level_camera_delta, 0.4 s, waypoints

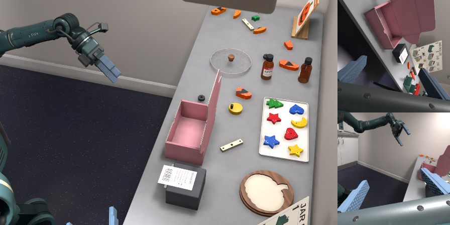R -181 964 589, -8 7 99, 90 -43 10, 110. L -159 903 1055, 69 57 -44, 19 -74 -65, 110. Base. Camera 1127, 0 71 71, 100 -1 0

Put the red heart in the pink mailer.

R500500500 L476525572554488521500
